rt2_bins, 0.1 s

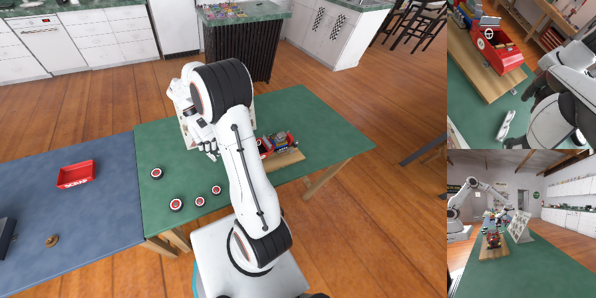R 511 -18 82, -1 -1 -100, -94 -35 1, 59, tips 21 12 177, 21 121 178, 8 62 106, -14 57 93, -31 56 84. Base. Camera 11 127 733, 56 -24 -79, -39 -92 0

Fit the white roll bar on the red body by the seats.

0 128 128 126 128 128 127 146 128 128 128 128 128 128 128 128 128 128 128 128 128 128 128 128 128 128
